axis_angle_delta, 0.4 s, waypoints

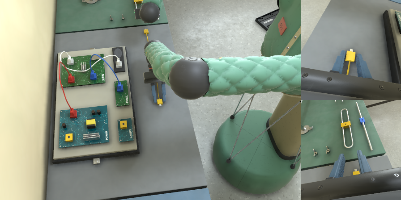R 656 -408 96, 1 -77 -64, -100 -1 0, 32. L 652 54 16, 0 77 -64, 100 0 0, 28. Base. Camera 786 827 1131, -7 -57 -82, -99 13 -1

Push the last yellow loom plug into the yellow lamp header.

right position: 0.0 0.5 -0.6; rotation: -0.53 -0.17 -0.83 0.1
left position: 0.0 0.0 0.1; rotation: -1.00 -0.02 0.00 1.5; gripper: 0.0
base: 0.0 0.0 0.0
